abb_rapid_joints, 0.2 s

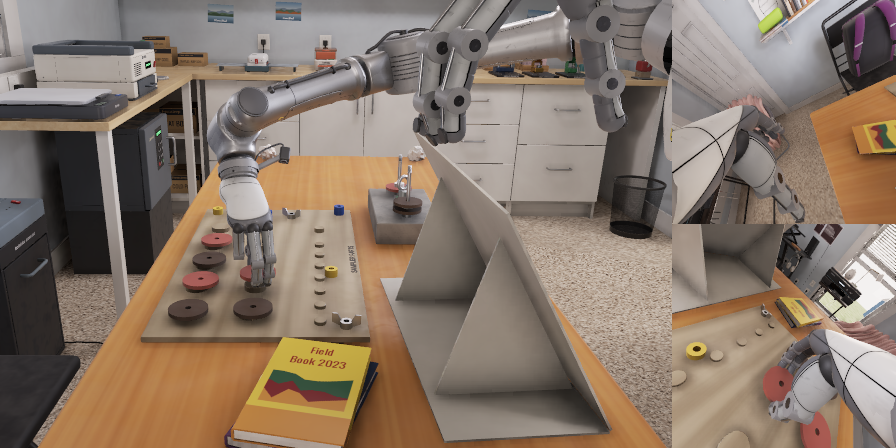R joints 64 48 -66 59 119 -68 -78, 719 -286 42, 0 0 -100, 0 100 0, 50, tips 13 17 134, 26 83 136, 7 83 136, -11 45 61. L joints 62 65 -30 120 65 -98 57, 638 284 388, 0 0 -100, -100 0 0, 104, tips 9 10 133, 25 -112 135, 6 -113 135, -11 -113 131. Torso joints 653. Base. Camera 864 626 453, -27 -90 -34, -96 28 2
T_ROB_R: MoveAbsJ [64.2,47.6,-66.2,58.6,118.6,-68.4,-78.2], vmax, fine, tool0;
T_ROB_R: g_MoveTo 50.0;
T_ROB_R: Set_thumb [13.1,17.2,134.3];
T_ROB_R: Set_index [26.0,83.3,135.5];
T_ROB_R: Set_middle [7.1,83.4,135.8];
T_ROB_R: Set_ring [-10.7,45.2,61.2];
T_ROB_L: MoveAbsJ [61.7,64.7,-30.4,120.1,65.3,-98.3,57.3], vmax, fine, tool0;
T_ROB_L: g_MoveTo 103.7;
T_ROB_L: Set_thumb [8.8,10.0,133.1];
T_ROB_L: Set_index [24.9,-112.4,134.9];
T_ROB_L: Set_middle [6.5,-112.6,135.3];
T_ROB_L: Set_ring [-11.3,-113.3,131.3];
Set_torso [653.5];
Set_base [0.0,0.0,0.0];

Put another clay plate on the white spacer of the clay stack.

T_ROB_R: MoveAbsJ [65.0,51.7,-65.8,64.2,119.5,-70.1,-76.8], vmax, fine, tool0;
T_ROB_R: g_MoveTo 35.1;
T_ROB_R: Set_thumb [14.1,32.3,132.2];
T_ROB_R: Set_index [24.8,74.8,134.5];
T_ROB_R: Set_middle [7.0,75.4,134.2];
T_ROB_R: Set_ring [-10.7,46.1,60.3];
T_ROB_L: MoveAbsJ [61.6,64.7,-30.4,120.2,65.3,-98.3,57.3], vmax, fine, tool0;
Set_base [0.1,0.0,0.0];
